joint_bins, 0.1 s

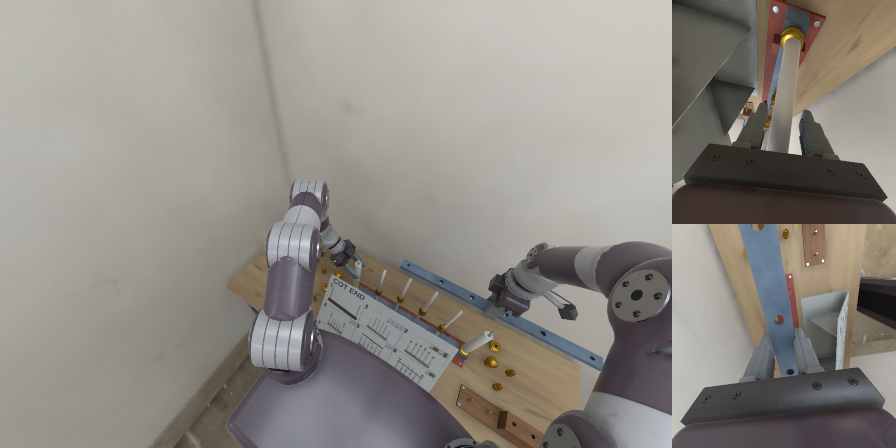R joints -2 14 28 98 0 40 -88, 435 -176 361, -1 0 -100, -100 1 1, 30. L joints 27 59 26 78 -125 -53 19, 438 219 175, 6 -71 -70, 100 8 0, 46. Torso joints 861. Base. Camera 11 43 974, 55 36 -76, 55 -84 0

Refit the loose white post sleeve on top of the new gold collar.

128 128 128 128 128 128 128 0 128 128 128 128 128 128 128 125 128 128 128 128
